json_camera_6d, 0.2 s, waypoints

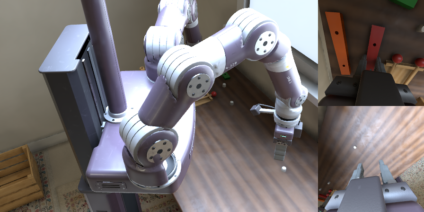R 372 134 1046, 10 75 65, -35 64 -68, 48. L 179 -129 1666, 11 75 65, 38 57 -73, 27. Base. Camera 1743, -10 -75 -65
{"right": {"position": [0.372, 0.134, 1.046], "rotation": [0.931, 0.158, -0.329, -0.350, 0.642, -0.682], "gripper": 0.048}, "left": {"position": [0.179, -0.129, 1.666], "rotation": [0.921, -0.321, 0.223, 0.376, 0.573, -0.728], "gripper": 0.027}, "base": [0.000, 0.000, 0.000]}

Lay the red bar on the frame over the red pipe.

{"right": {"position": [0.373, 0.134, 1.046], "rotation": [0.931, 0.156, -0.331, -0.351, 0.642, -0.682], "gripper": 0.048}, "left": {"position": [0.176, -0.148, 1.649], "rotation": [0.924, -0.314, 0.219, 0.369, 0.578, -0.728], "gripper": 0.000}, "base": [0.000, 0.000, 0.000]}
